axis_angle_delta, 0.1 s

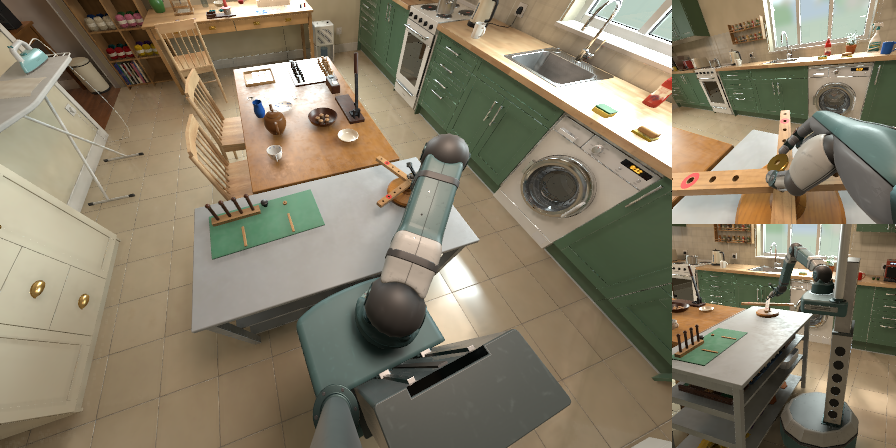R 584 -488 140, 73 0 -68, 0 -100 0, 16, tips 15 25 124, 15 68 125, 6 45 63. Base. Head -22 57. Camera 5 146 907, 50 -21 -84, -38 -93 0

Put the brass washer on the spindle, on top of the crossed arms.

position: -0.2 -0.1 -0.1; rotation: 0.71 0.55 0.43 0.1; gripper: 0.1; thumb: 0.1 1.0 -0.2; index: 0.1 -0.9 -0.2; middle: 0.0 0.0 0.0
base: 0.0 0.0 0.0
head: 0.1 0.0
